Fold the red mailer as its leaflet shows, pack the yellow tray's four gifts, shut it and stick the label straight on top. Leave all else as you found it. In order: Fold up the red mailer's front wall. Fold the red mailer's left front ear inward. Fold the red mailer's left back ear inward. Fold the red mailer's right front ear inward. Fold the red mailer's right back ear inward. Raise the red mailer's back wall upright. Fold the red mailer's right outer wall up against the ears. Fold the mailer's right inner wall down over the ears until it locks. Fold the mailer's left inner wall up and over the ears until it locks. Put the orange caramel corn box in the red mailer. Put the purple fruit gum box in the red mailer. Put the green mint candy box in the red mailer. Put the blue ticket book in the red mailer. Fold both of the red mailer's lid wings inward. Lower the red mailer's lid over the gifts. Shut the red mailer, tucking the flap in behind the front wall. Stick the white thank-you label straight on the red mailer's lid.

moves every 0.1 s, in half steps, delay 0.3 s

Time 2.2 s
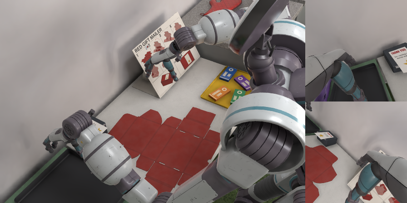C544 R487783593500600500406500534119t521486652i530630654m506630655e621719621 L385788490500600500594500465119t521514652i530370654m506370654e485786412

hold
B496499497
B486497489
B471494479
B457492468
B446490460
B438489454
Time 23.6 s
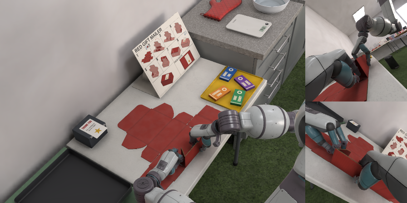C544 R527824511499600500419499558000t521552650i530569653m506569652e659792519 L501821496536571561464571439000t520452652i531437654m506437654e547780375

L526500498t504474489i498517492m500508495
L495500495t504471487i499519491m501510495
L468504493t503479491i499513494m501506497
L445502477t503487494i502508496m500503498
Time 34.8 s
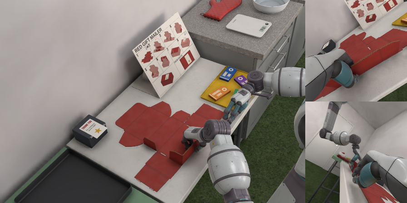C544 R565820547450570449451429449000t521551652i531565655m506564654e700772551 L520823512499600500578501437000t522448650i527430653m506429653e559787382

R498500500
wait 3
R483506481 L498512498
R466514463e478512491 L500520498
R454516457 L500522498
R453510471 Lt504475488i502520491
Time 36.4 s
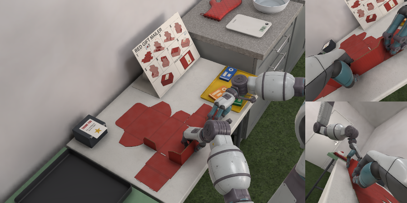C544 R544823546451570449451429449000t521551652i531565655m506563654e681777550 L520824512499600501578501437000t523447650i530431653m507430653e559787382

R447500452
R463500449
R482498450
R495500454e511506492
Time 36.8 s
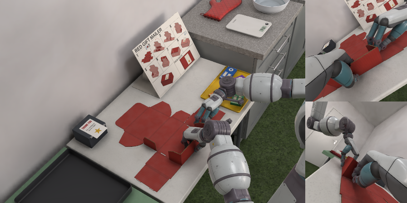C544 R529823541451570449451429449000t521550653i531564654m506564654e666779550 L520824512499600501578501437000t523447650i530431653m507430653e559787381

R506500463e519504495
R508500476e515504495
R501500506500500500500 L502520498
R494500535
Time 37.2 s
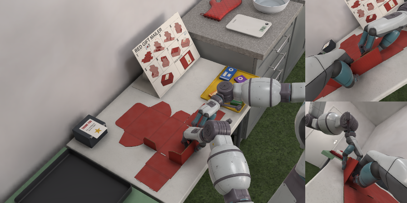C544 R527823532451571449451429449000t521550653i531565654m506564654e667780547 L520824511499600501578501437000t523447650i530431653m507430653e559787381

R506500560
R526500573
R541496578t500496500i500504500m499506500
R536488581t500486501i500515502m499515501e514476536 L502518498
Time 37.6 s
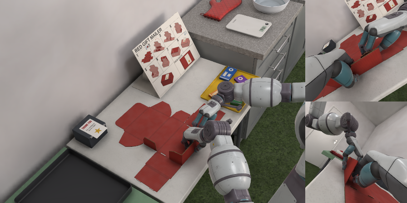C544 R527822535450571449451429449000t521551653i531565655m506564654e667780548 L520824511499600501578501437000t523447650i530431653m507430653e559787381

R503482583502494498500t500479501i501519501m500518500 L505510493498494498500
R466478587505490495500t500483500i499517500m500516500 L507500491498488498500
R432476582507486493500t500491500i499508499 L507500493498488498500
R421478576507484493500i499503499
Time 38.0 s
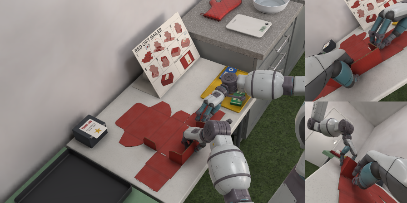C544 R534821552451571449451429448019t521538654i531578656m506577655e668775555 L520824511499600501579501438000t523447650i530431653m507430653e560787381

R420480566507484495500
R429488558507486495500
R448510539507492495500
R468530517
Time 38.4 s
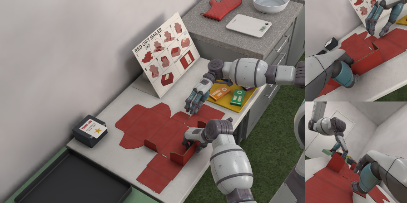C544 R520816568459574447455433441036t521529654i530586655m506586655e643767564 L521823510499600500582500442000t523448650i530431653m507429654e562788382

R488532500
hold
hold
hold
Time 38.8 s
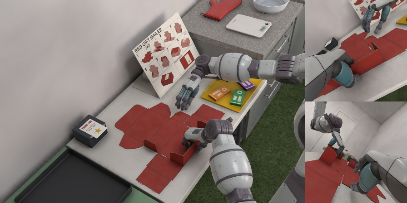C544 R512820573463576447456435438036t521529654i530586654m506586655e628761564 L521823510499600500582500442000t523448650i530431653m507429653e562788382

hold
hold
hold
R502504500
hold
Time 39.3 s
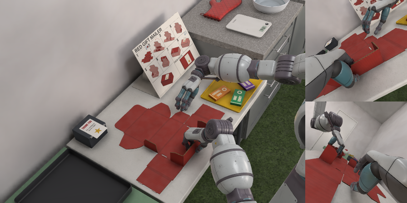C544 R512820573463577448456436437036t521529654i530586654m506586655e628761564 L521823510499600500582500442000t523448650i530431653m507430653e562788382

hold
R500502500
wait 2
R506502499500502500500e515502506 L500476498500502498500
R514504498498506500500 L500448500
L500428500500502500500e473492508
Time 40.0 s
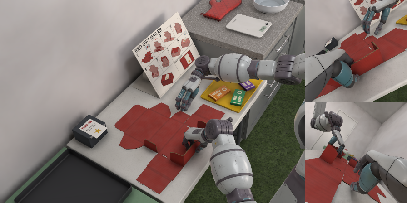C544 R513820573463577448456436437036t521529654i530586654m506586655e628761564 L521823510499600500582500442000t523448650i530431653m507430653e562788382

L502428502500504500500
R500498500500500500500 L500436500
R497502496 L498450500
R490502486 L500474500
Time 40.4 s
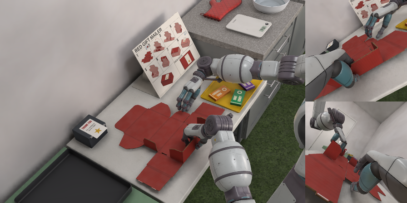C544 R514821573461576448454435439036t521529654i530586654m506586655e632763565 L521813510499600500581500441000t523448650i530431653m507430653e558787383

R481500473 L500488500
R476500463
R476502465 L500504500
R482500477 L500532500
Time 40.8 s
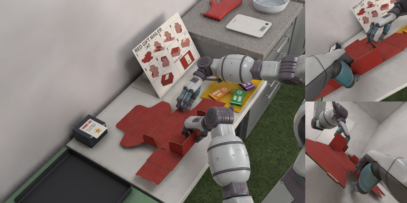C544 R513821572461576448454435439036t521529654i530586654m506586655e632763564 L521805510499600500580500440000t523448650i530431653m507430653e556786385

R490498491 L500562500
R489490498 L500580500
R483478497 L500578500500502500500e515502481
R478470489502500498500t501501499 L502568500e512500486
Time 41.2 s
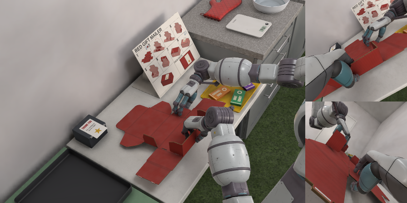C544 R509821566462577448454436439037t521529654i530586654m506586655e630764562 L521808510500600500580500440000t523448650i530431653m507430653e557787384

R479472481505498491500 L500554498e510500488
R472474468507496483500t501502499 L502532498e507502495
R465474457508496476500 L502514498
R455488449511496470500
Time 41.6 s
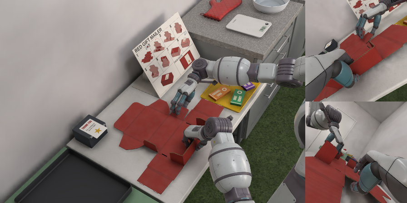C544 R505816564462577449453436439037t521529653i530586654m506586655e629763562 L521823510500600500580500440000t523448650i530431653m507430653e560787381

R450504443513494467500t500503500e444470503
R451516447513494467500t500504500
R456528453513494467500
R466536467511496470500
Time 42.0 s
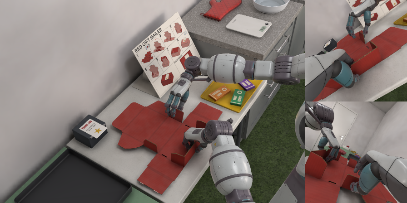C544 R500813557475584452446447434037t521528653i530586654m506586655e624760563 L521824510499600500580501440000t523448650i530431653m507431653e560787381

R474532476510496474500
R486528486509496478500
R491516493507496483500
R499496506508498485500
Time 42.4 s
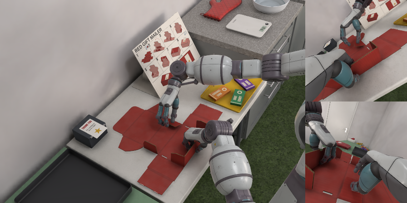C544 R493819548497591459439466428035t521531653i530586654m506586655e609754561 L521824510499600500580501440000t523448650i530431653m507431653e560787381

R506480513507496483500t499500500i500499500m500498500
R513468530509496480500t500503500i500495500m500495500
R519468539507496481500t500506500i500492500m500491500
R523484539506498487500t500503500i500495500m500495500
